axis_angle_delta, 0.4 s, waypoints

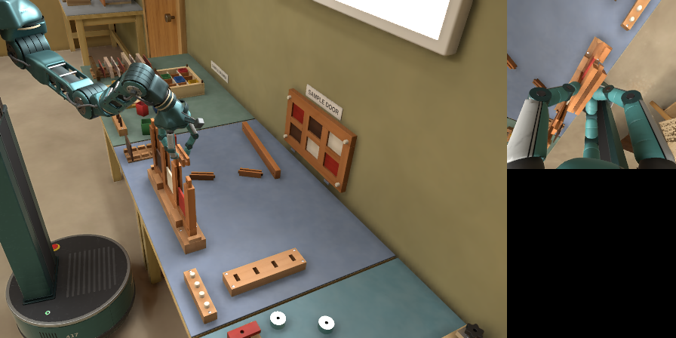R 468 -466 303, 3 -3 -100, -98 -19 -3, 15, tips 0 -28 153, 9 5 147, -8 5 147. Base. Camera 356 -1456 939, 27 78 -57, 95 -30 4

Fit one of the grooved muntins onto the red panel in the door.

position: -0.1 -0.1 -1.3; rotation: 0.76 0.03 -0.65 2.0; gripper: 0.0; thumb: 0.0 3.4 -1.9; index: 0.1 -1.6 -0.3; middle: 0.2 -1.7 -0.5
base: 0.0 0.0 0.0
